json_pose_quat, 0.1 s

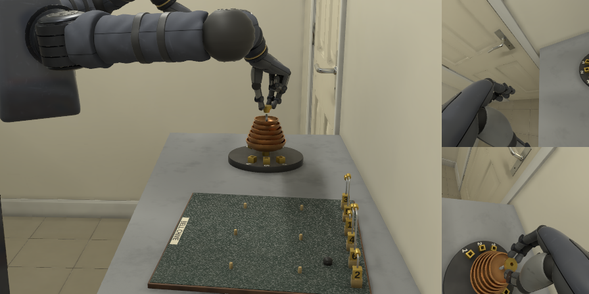R 561 -172 150, 0 0 -100, 97 25 1, 18, tips 15 30 124, 23 63 126, 6 62 125, -10 43 56, -22 41 51. L 484 104 247, 0 0 -100, -100 0 0, 96, tips 15 12 123, 21 -106 124, 4 -106 125, -13 -107 122, -28 -104 102. Base. Camera -248 -1460 491, 45 85 -29, 88 -47 0
{"right": {"position": [0.561, -0.172, 0.150], "rotation": [0.002, 0.612, 0.791, 0.002], "gripper": 0.018, "thumb": [0.015, 0.030, 0.124], "index": [0.023, 0.063, 0.126], "middle": [0.006, 0.062, 0.125], "ring": [-0.010, 0.043, 0.056], "little": [-0.022, 0.041, 0.051]}, "left": {"position": [0.484, 0.104, 0.247], "rotation": [0.000, 0.707, -0.707, 0.000], "gripper": 0.096, "thumb": [0.015, 0.012, 0.123], "index": [0.021, -0.106, 0.124], "middle": [0.004, -0.106, 0.125], "ring": [-0.013, -0.107, 0.122], "little": [-0.028, -0.104, 0.102]}, "base": [0.000, 0.000, 0.000]}

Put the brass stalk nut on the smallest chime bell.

{"right": {"position": [0.562, -0.172, 0.147], "gripper": 0.003, "thumb": [0.015, 0.039, 0.122], "index": [0.023, 0.059, 0.125], "middle": [0.006, 0.057, 0.124], "ring": [-0.011, 0.042, 0.057], "little": [-0.021, 0.041, 0.051]}, "left": {"position": [0.484, 0.105, 0.247]}}
